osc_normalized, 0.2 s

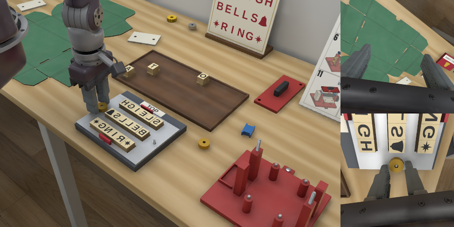R 314 -193 835, -1 0 -100, -98 21 1, 30. L 459 199 1052, 0 0 -100, 0 100 0, 94. Base. Camera -277 -563 1396, 71 23 -66, 30 -95 -1

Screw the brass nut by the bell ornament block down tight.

[-0.027, -0.005, 0.000, 0.008, -0.010, 0.630, 0.35, 0.000, 0.000, 0.000, 0.000, 0.000, 0.000, -1.00, 0.000, 0.000, 0.000]
